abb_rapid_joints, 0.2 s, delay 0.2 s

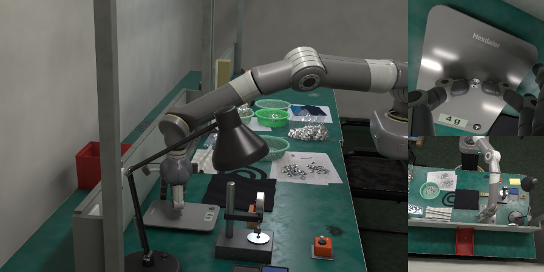R joints -32 76 -33 54 19 70 54, 749 219 24, 0 0 -100, 32 -95 0, 18, tips 0 -23 158, 30 102 172, 0 19 160, -30 102 172. Torso joints 775. Camera 423 1711 779, 15 -94 -32, -99 -17 2
MoveAbsJ [-32.2,75.6,-33.0,53.9,18.5,69.7,53.8], vmax, fine, tool0;
g_MoveTo 17.9;
Set_thumb [0.0,-22.7,158.0];
Set_index [30.3,102.0,172.4];
Set_middle [0.0,18.5,160.0];
Set_ring [-30.3,102.0,172.4];
Set_torso [774.5];

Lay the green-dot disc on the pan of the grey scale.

MoveAbsJ [-32.4,74.8,-33.1,54.4,18.2,70.1,53.6], vmax, fine, tool0;
g_MoveTo 22.5;
Set_thumb [0.0,-23.6,157.9];
Set_index [30.3,123.1,158.8];
Set_middle [0.0,21.6,159.9];
Set_ring [-30.3,123.1,158.8];
